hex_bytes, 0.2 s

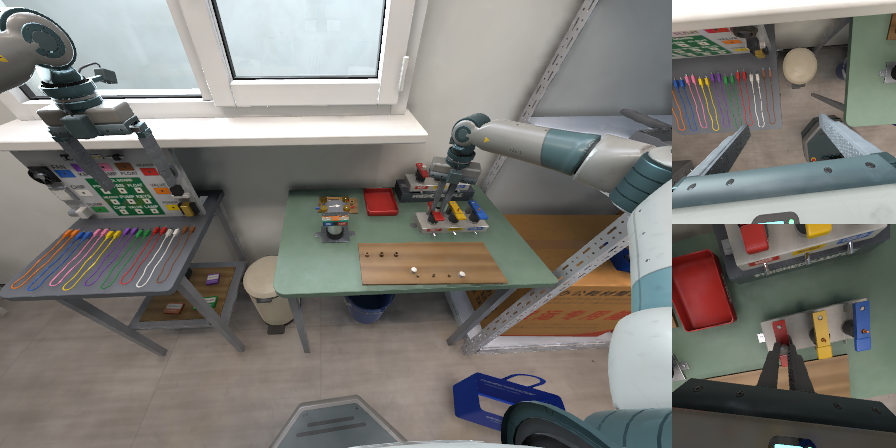R 347 491 580, 0 100 1, 95 0 -32, 14. L -460 300 441, 0 100 0, 99 0 12, 128. Base. Camera 592, 0 70 71, 100 0 0

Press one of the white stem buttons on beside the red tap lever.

8007FB7C3800800800FFF804801802800800800000800800800
